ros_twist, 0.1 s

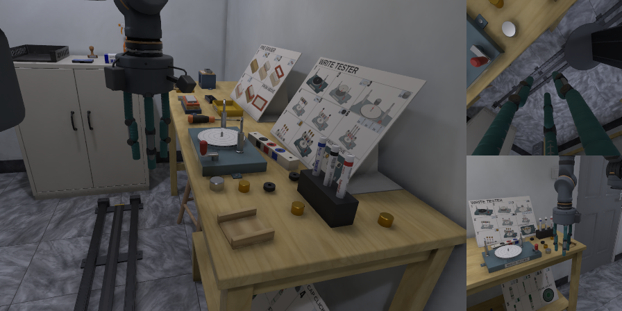R 419 -84 90, 0 1 -100, -90 -43 0, 49. Base. Camera -98 -305 348, 90 9 -42, 12 -99 6

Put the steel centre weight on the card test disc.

twist: {linear: {x: 0.000, y: 0.000, z: 0.000}, angular: {x: 0.00, y: 0.00, z: 0.00}}
gripper: {position: 0.049}
cmd_vel: {linear: {x: 0.156, y: 0.080}, angular: {z: -0.61}}
